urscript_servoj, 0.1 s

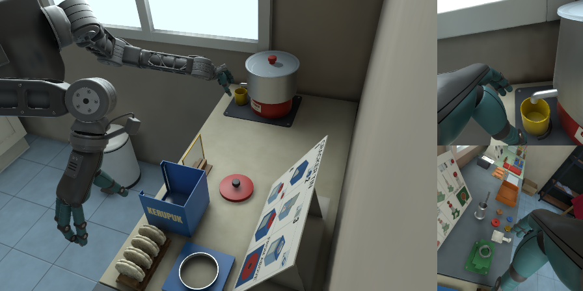R joints 109 -9 -113 52 -88 97 -54, 629 29 395, 5 11 -99, 35 -93 -9, 96, tips 15 -12 123, 21 106 124, 4 106 125, -13 107 122. L joints -46 20 51 101 -3 -70 116, 60 774 86, 22 36 -91, 74 -67 -9, 76, tips 15 -1 124, 23 -92 125, 7 -93 125, -10 -41 66. Torso joints 425. Camera 1111 -12 920, -62 41 -67, 60 79 -7
servoj([1.8949, -0.1544, -1.9778, 0.9032, -1.5369, 1.6960, -0.9393]) # right
rq_move(0) # right
set_thumb([0.015, -0.012, 0.123]) # right
set_index([0.021, 0.106, 0.124]) # right
set_middle([0.004, 0.106, 0.125]) # right
set_ring([-0.013, 0.107, 0.122]) # right
servoj([-0.8006, 0.3440, 0.8903, 1.7632, -0.0437, -1.2189, 2.0297]) # left
rq_move(52) # left
set_thumb([0.015, -0.001, 0.124]) # left
set_index([0.023, -0.092, 0.125]) # left
set_middle([0.007, -0.093, 0.125]) # left
set_ring([-0.010, -0.041, 0.066]) # left
set_torso([0.425])

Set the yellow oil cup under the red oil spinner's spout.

servoj([1.8958, -0.1539, -1.9781, 0.9028, -1.5374, 1.6964, -0.9403]) # right
servoj([-0.8621, 0.2536, 0.9760, 1.9263, -0.0072, -1.2729, 1.9565]) # left
